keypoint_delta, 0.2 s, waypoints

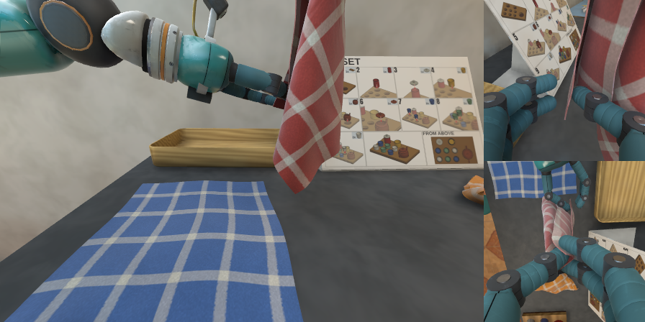R 79 -232 253, 0 100 0, -1 0 100, 0, tips 0 -4 145, 12 3 148, -12 2 146. L 58 0 274, 91 27 31, 32 1 -95, 14, tips 0 16 145, 12 -15 147, -12 -15 147. Base. Head 0 23. Camera 975, 0 39 92, 100 0 0

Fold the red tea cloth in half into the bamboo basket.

R500500500t500510495i500488494m500493496 L500500500497500509503500490t500495500i500505500m500505500 B500500500 E500500
